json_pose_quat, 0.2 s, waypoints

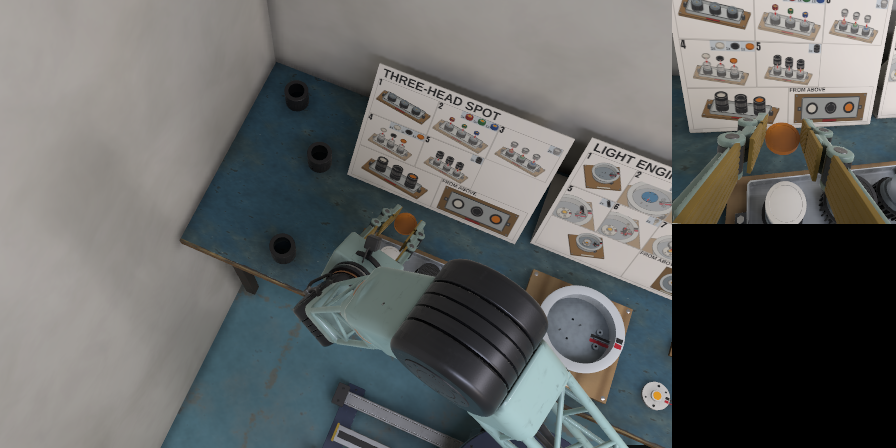R 607 -421 139, -17 -80 -57, -98 22 -2, 46. Base. Camera 571 40 1412, 12 -30 -95, -92 -40 1
{"arm": {"position": [0.607, -0.421, 0.139], "rotation": [0.355, 0.551, -0.695, 0.297], "gripper": 0.046}, "base": [0.000, 0.000, 0.000]}

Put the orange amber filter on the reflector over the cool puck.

{"arm": {"position": [0.551, -0.397, 0.141], "rotation": [0.369, 0.537, -0.706, 0.278], "gripper": 0.037}}
